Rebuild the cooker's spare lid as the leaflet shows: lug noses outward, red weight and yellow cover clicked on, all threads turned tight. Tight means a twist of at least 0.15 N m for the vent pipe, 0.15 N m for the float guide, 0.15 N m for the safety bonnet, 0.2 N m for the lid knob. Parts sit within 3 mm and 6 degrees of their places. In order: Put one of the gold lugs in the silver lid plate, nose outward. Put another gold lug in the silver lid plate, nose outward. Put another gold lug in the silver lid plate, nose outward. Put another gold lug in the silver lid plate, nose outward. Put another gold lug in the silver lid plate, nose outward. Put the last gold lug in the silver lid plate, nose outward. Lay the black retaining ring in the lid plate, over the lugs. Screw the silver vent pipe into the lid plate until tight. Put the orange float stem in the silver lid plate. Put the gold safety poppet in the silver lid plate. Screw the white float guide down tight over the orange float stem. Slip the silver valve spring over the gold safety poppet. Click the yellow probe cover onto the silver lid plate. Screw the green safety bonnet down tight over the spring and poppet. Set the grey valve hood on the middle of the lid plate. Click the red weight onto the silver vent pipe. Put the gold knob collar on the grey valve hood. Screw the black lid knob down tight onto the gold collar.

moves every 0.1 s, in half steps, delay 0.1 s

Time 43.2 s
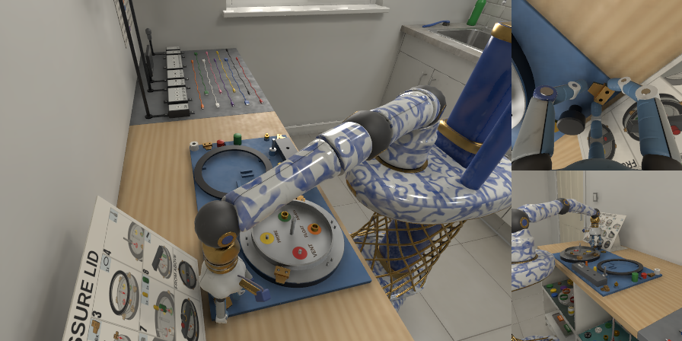C540 R488651328501600500411500454037t500475646i524513647m477513647e555572370

Rt500504499
hold
hold
R500498500
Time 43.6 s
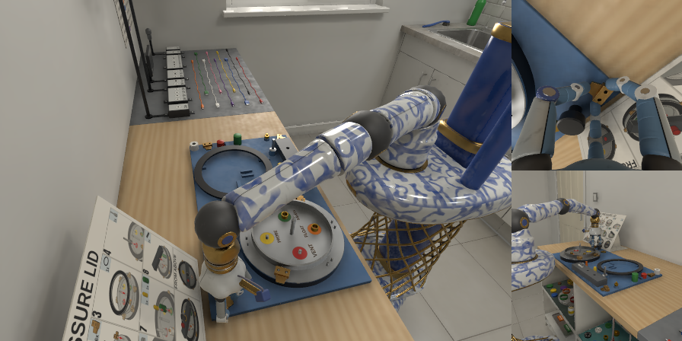C540 R488651328501600500411501454030t500480644i523511646m477510646e555573370

R500484500
R502470500
R511460504500506502500
R525458509500516500500e538442483
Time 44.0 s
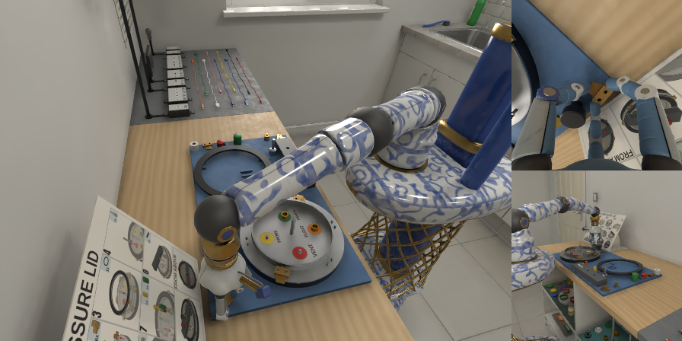C540 R488647328500600500411500454030t500481644i523511646m477510646e555571370

R550460515500530500500e559420476
R573468524500542500500e577404478
R598474532502556498500e593402483
R613480537502566498500e602410488
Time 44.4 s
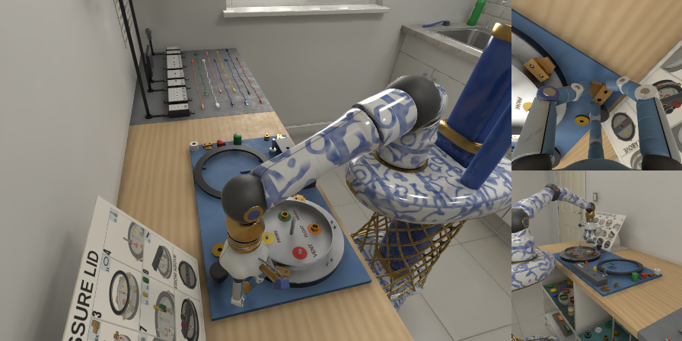C540 R500639331500600499402499478030t500481644i523511646m478510646e568553366

R623486539502572498500e606420497
R627490542503574496500e605432503
R625494541503574496500e601442506
R619500538503570496500e595452512
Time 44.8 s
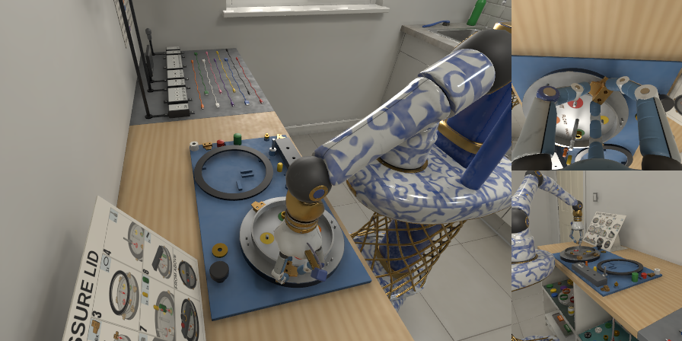C540 R526636340500600499405500531030t500481644i523511646m478510646e590535366

R604502533502562498500e581466513
R584504528502552498500e565476512
R560508519502536498500e544488506
R537508511502520498500
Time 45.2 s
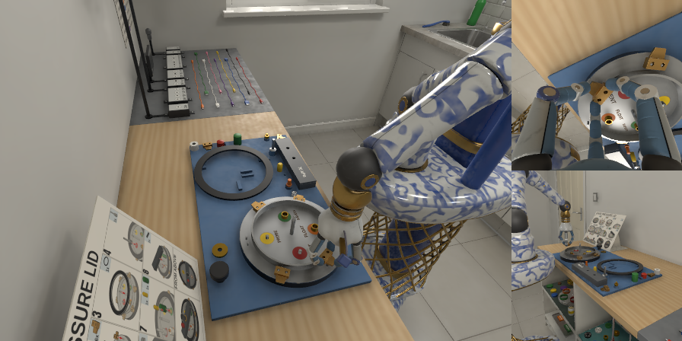C540 R547637346499600499426500567030t500481644i523510646m477510646e608526369

R517506505502510498500
hold
hold
hold
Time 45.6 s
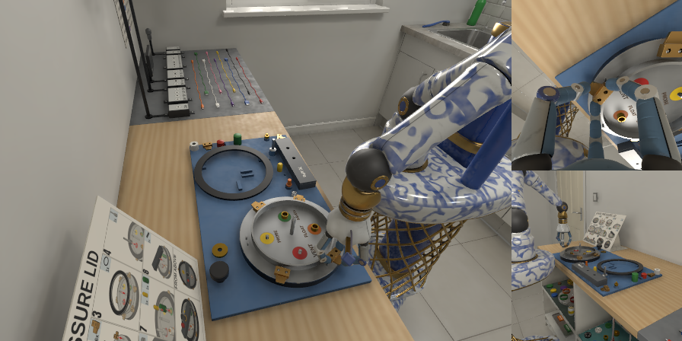C540 R550638347500600500431500572030t500481644i523511646m478510646e612526370

R496504499500498498500
R494508497
R496514497
R500516500
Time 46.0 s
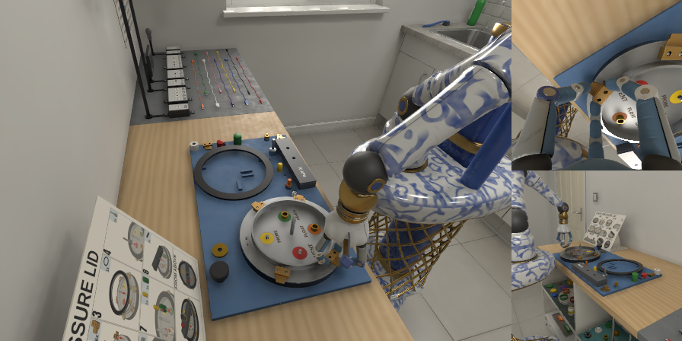C540 R549639347501600500430500572030t500481644i523511646m478510646e610527369

R500512502
R499508504
R500506500
R499506496
